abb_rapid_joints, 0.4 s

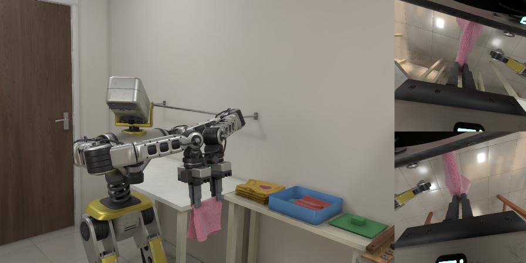R joints 98 22 -84 92 91 -96 -19, 467 -52 238, 13 0 -99, 99 0 13, 8. L joints 115 20 -105 92 106 -81 -21, 466 49 239, 14 0 -99, -99 0 -14, 10. Torso joints 398. Base. Camera 1238 -824 649, -70 70 -16, 70 71 4
T_ROB_R: MoveAbsJ [98.5,22.0,-83.7,92.2,91.2,-96.5,-19.5], vmax, fine, tool0;
T_ROB_R: g_MoveTo 8.2;
T_ROB_L: MoveAbsJ [115.4,20.2,-105.4,92.4,106.1,-80.6,-21.3], vmax, fine, tool0;
T_ROB_L: g_MoveTo 10.0;
Set_torso [398.5];
Set_base [0.0,0.0,0.0];

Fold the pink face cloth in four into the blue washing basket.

T_ROB_R: MoveAbsJ [98.5,22.1,-83.7,92.4,91.1,-96.6,-19.2], vmax, fine, tool0;
T_ROB_R: g_MoveTo 6.3;
T_ROB_L: MoveAbsJ [115.6,20.3,-105.4,92.6,106.0,-80.7,-21.1], vmax, fine, tool0;
T_ROB_L: g_MoveTo 6.8;
Set_base [95.1,-0.1,-0.1];
